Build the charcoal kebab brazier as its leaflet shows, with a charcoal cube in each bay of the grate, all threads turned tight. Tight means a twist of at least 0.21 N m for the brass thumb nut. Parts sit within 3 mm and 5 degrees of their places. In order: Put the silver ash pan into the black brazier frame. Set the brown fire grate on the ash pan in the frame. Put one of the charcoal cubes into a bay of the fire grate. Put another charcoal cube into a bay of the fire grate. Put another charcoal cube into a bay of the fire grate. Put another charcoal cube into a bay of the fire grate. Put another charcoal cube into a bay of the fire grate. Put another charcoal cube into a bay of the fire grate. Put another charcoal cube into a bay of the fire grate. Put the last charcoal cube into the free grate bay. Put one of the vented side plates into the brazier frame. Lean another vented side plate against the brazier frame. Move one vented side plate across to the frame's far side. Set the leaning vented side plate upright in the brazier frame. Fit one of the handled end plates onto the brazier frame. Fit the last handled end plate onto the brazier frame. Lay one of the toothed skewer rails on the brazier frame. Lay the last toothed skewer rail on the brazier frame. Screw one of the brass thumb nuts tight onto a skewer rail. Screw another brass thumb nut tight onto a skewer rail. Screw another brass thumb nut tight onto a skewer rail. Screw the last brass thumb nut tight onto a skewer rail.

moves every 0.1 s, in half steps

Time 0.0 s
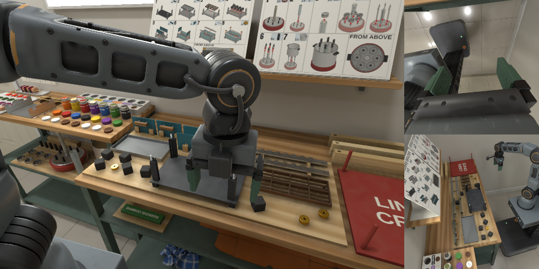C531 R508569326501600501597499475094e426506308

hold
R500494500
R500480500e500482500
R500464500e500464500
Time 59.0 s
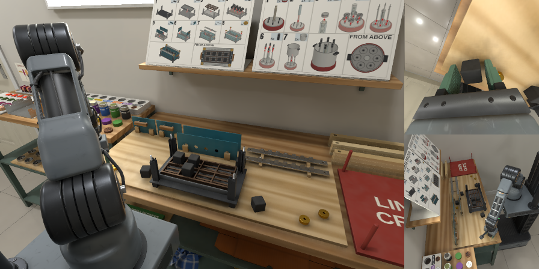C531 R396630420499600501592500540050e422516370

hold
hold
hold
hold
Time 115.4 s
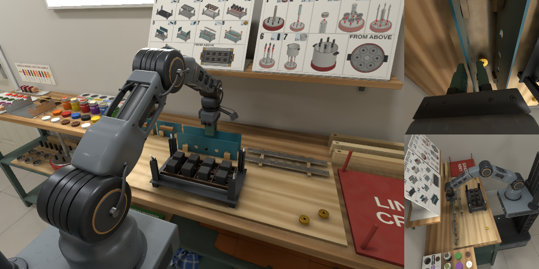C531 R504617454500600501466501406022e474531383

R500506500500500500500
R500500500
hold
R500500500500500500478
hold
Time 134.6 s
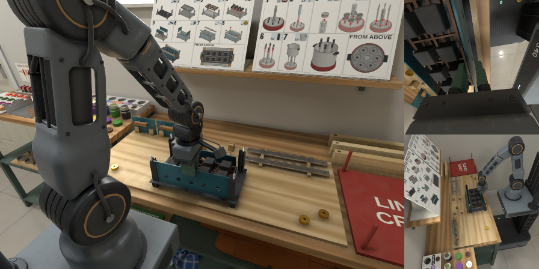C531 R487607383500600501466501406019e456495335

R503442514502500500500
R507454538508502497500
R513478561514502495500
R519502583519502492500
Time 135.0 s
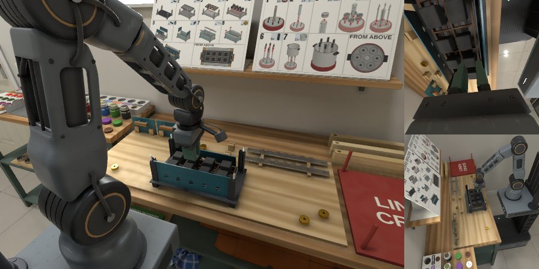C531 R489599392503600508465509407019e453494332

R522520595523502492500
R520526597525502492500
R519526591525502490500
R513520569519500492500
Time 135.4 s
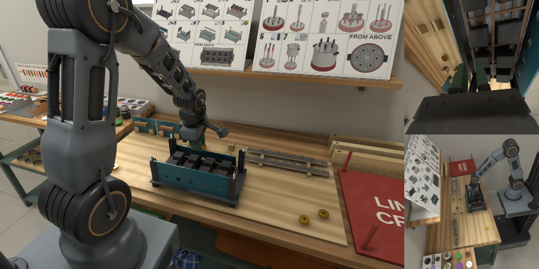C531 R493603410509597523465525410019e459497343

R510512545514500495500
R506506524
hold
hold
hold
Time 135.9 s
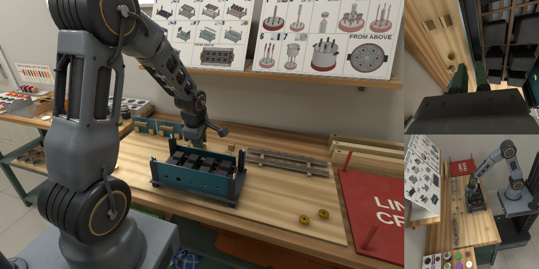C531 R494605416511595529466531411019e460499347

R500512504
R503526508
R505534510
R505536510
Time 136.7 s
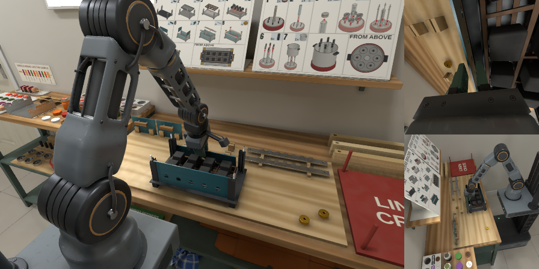C531 R495617420511595529466531411019e465504357

R500512504
hold
R500500500
hold
R500500500500500500481
hold
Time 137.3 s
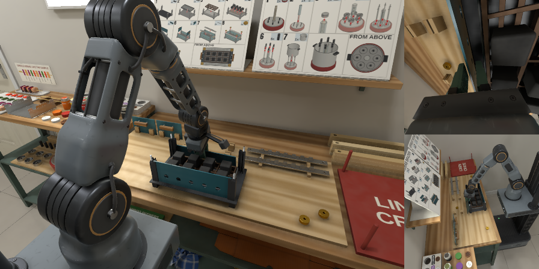C531 R496619420511595529466531411019e466505358

hold
hold
hold
hold
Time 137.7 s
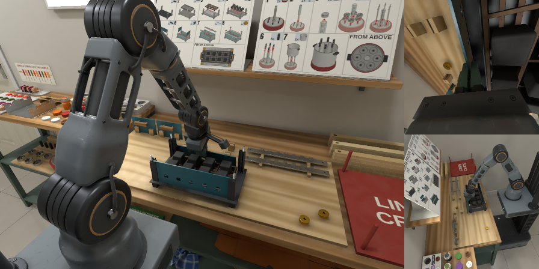C531 R496619420511595529466531411003e466505358

R500498498
R500486498
R500470500
R500454500
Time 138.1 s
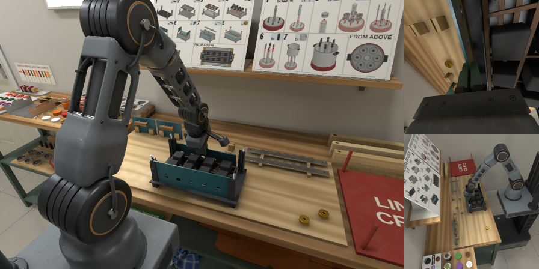C531 R495615420511595529465530411003e465504356

R500446500
R500432500500500500500
R500412498498500500500
R500400496490500505500
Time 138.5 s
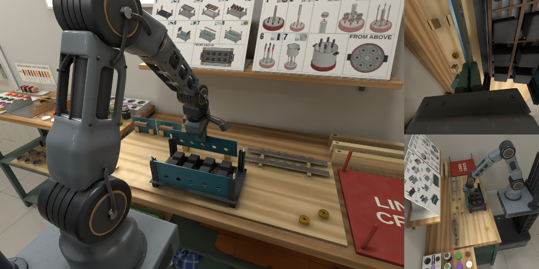C531 R495600420510596527465529411003e461500348

R502396496483498507500
R506402494477498508500
R507408491477498508500
R511434489483498507500
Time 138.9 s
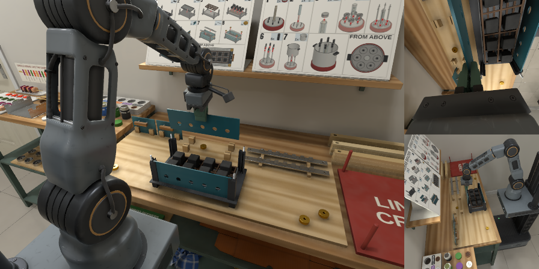C531 R496580418504599511466512407003e458497343

R515466487488500505500
R513508489488500505500
R509536491488498503500
R506546496490498503500
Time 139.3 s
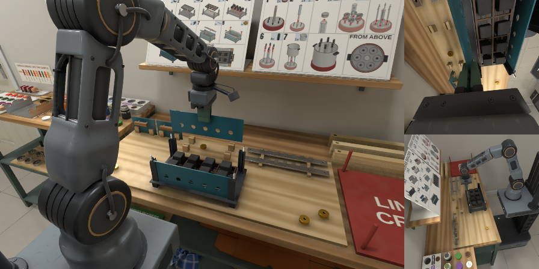C531 R499583416501600503466503406003e460499346

R502538498494500502500
R500522498
hold
hold
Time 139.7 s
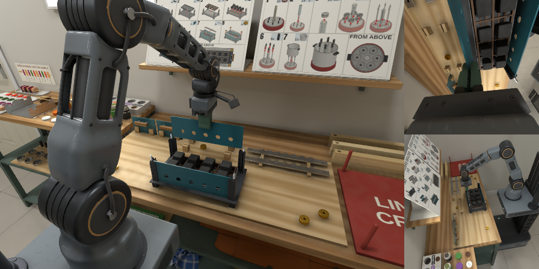C531 R499588416500600501466501406003e462500349

hold
R500508500
R500520500
R500534500
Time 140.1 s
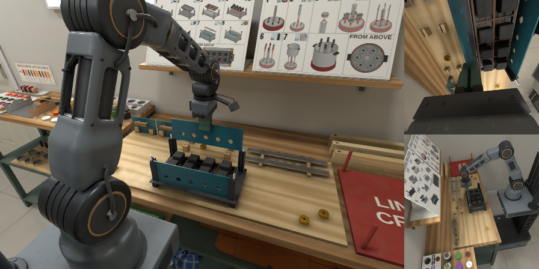C531 R499591416500600501466501406003e463500350

R500542500
R500558500
R500564500
R498560500
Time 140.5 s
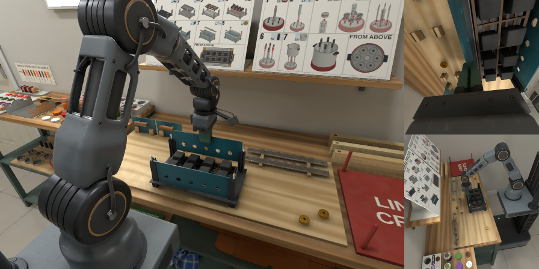C531 R499604416500600501466501406003e465503354

R498550498
R500534498
R502522500
R500510500
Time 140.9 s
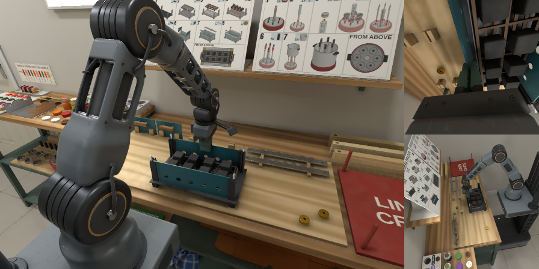C531 R499611416500600501466501406003e468506359

hold
hold
R500498500
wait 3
R500500500500500500540
R500500500500500500540
R500500500500500500540
R500502500500500500540
R500502500500500500540
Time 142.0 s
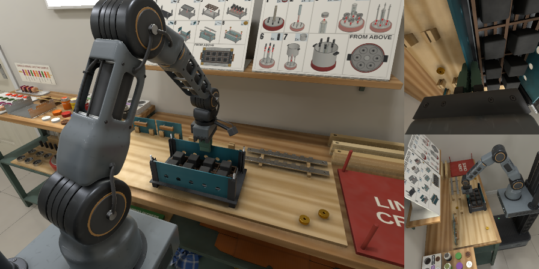C531 R499611416500600501466501406009e468506359

R500500500500500500538
hold
hold
hold
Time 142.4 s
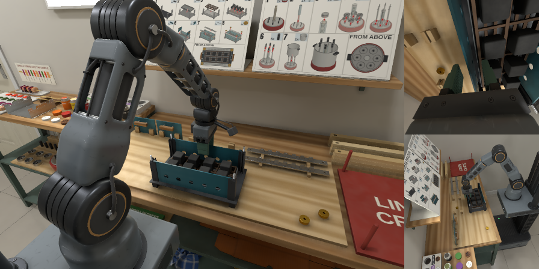C531 R499611416500600501466501406045e468506359

hold
hold
hold
hold
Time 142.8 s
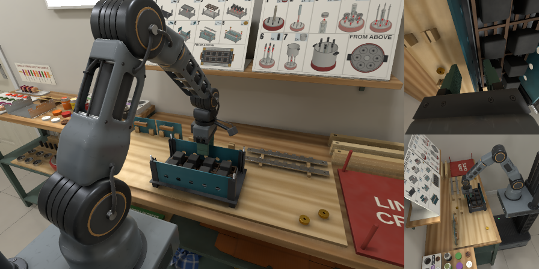C531 R499611416500600501466501406047e468506359

hold
R500492500
R500474500
R494456506
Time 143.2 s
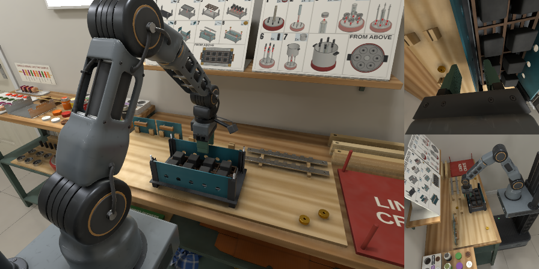C531 R499608416500600501466501406047e467505358

R480448524
R464454547
R445476569
R436494581
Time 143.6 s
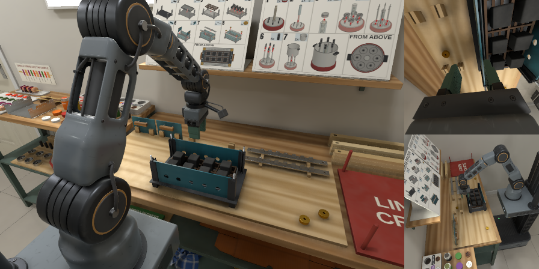C531 R490600427500600501466501406047e463505358

R431506588502500500500
R431508590
R431508590
R431508588
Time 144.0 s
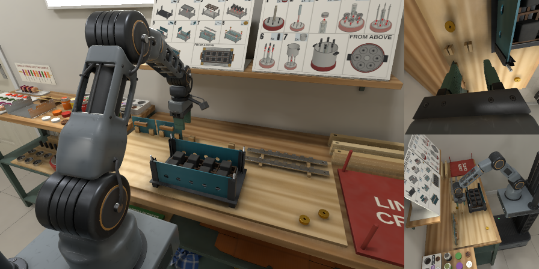C531 R475601446500600502466502406047e459512370

R431508588502500500500
R431510588
R435514585
R442520575502500500500
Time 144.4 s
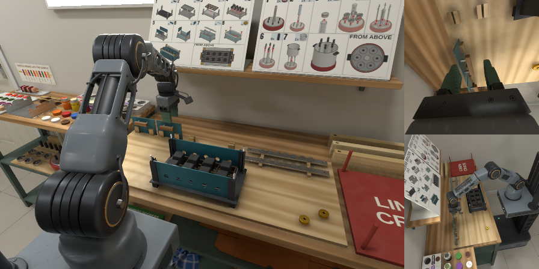C531 R460604464500600502466502406047e453523382

R458524553
R476522532
R493512513
hold
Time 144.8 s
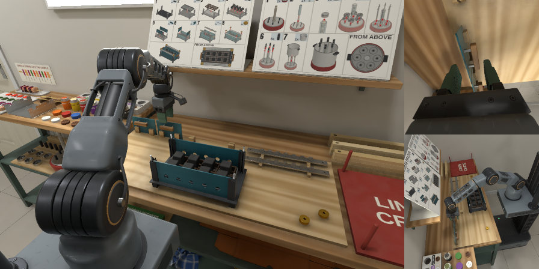C531 R455608470500600502466502406047e451531388

hold
hold
R500500500
R500502500
R500514500
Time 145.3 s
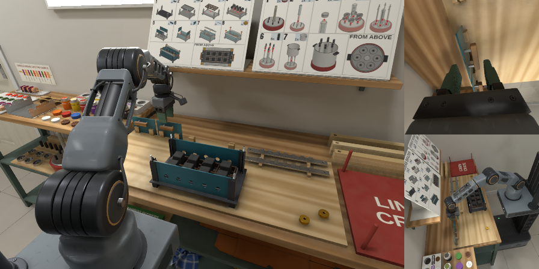C531 R455608470500600503466503406047e451531388

R500532500
R500548500
R500558500502500500500
R500554500
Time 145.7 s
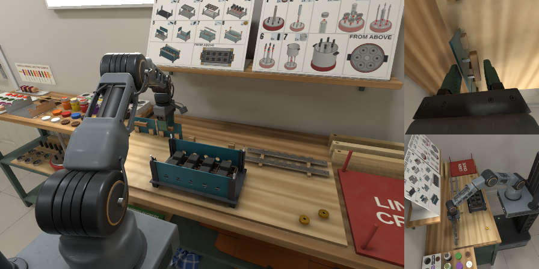C531 R455618470500600503466503406047e451534390

R500538500
R500520500
hold
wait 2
R502500500500500500473
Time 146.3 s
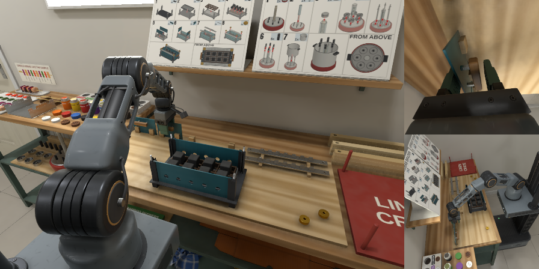C531 R455622470500600504466504406047e451536391

hold
hold
hold
hold
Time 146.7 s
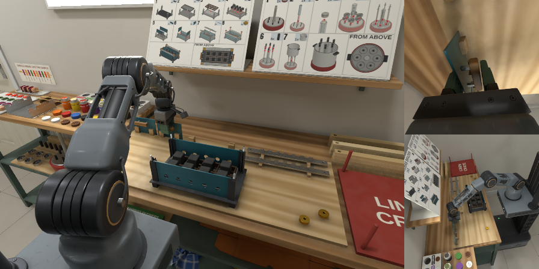C531 R456622470500600504466504406032e451536391

hold
hold
hold
R500494498
R500480498
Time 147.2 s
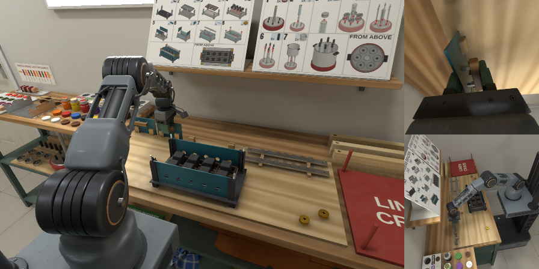C531 R456622470500600503466503406032e451536391

R500456498
R502430498500500500500
R506416494500498500500
R511412485500492500500
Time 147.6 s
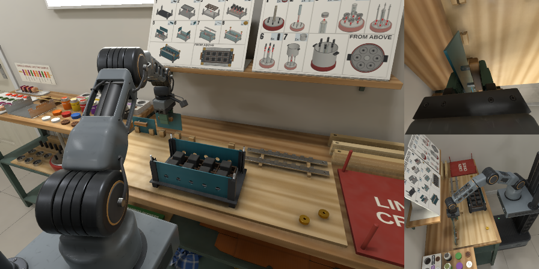C531 R456607469500600504467504406032e451530388

R520416476500488500500
R531422465500482500500
R539428455498478500500
R546436446498472500500
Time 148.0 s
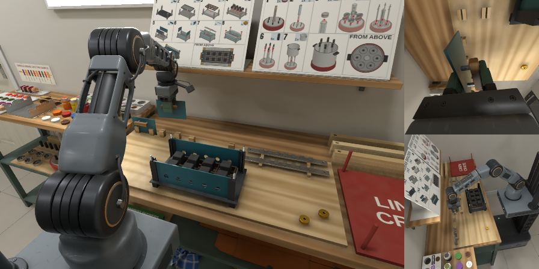C531 R463591461500600503481503402032e453520379

R551446440500466500500
R553454438500464500500
R553462436498462500500
R555470437498462498500
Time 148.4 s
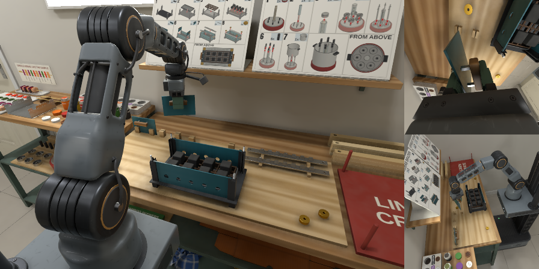C531 R475582447499600503509503400032e457510368

R557474435498462498500
R557476433498464500500
R559480433500464500500
R559482433500462500500
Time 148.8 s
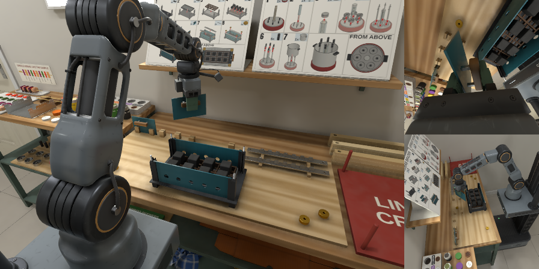C531 R487578433499600503535503406032e459503357

R557482433498462498500
R557480433498464498500
R559480433500464500500
R559482433500464500500
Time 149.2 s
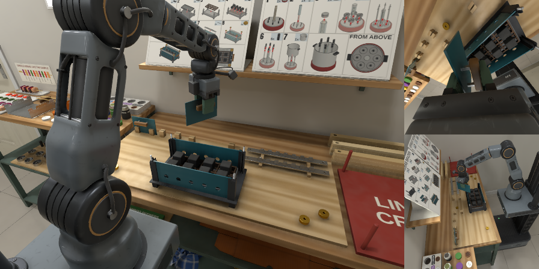C531 R500574419499600502559503419032e461500348

R557482433498462498500
R557482433498462498500
R557482433500462500500
R559486433500464500500
